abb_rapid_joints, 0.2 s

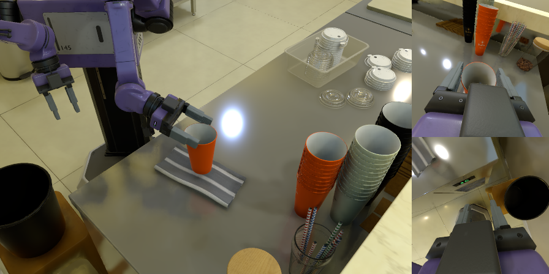R joints 121 30 76 124 72 78 -140, 406 4 153, 32 20 -92, 53 -85 0, 45. L joints 151 -12 2 120 -71 -69 168, 513 383 171, 39 87 -29, 91 -41 0, 76. Torso joints 656. Camera 1172 397 816, -70 0 -71, 1 100 -1
T_ROB_R: MoveAbsJ [121.4,30.2,76.3,123.9,72.2,78.2,-140.3], vmax, fine, tool0;
T_ROB_R: g_MoveTo 44.8;
T_ROB_L: MoveAbsJ [150.6,-12.4,2.3,119.6,-71.3,-69.4,168.3], vmax, fine, tool0;
T_ROB_L: g_MoveTo 76.3;
Set_torso [655.8];

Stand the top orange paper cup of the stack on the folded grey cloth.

T_ROB_R: MoveAbsJ [121.4,30.3,76.4,124.0,72.2,78.3,-140.3], vmax, fine, tool0;
T_ROB_L: MoveAbsJ [146.5,-13.3,2.0,119.1,-72.4,-69.5,172.5], vmax, fine, tool0;
T_ROB_L: g_MoveTo 74.5;
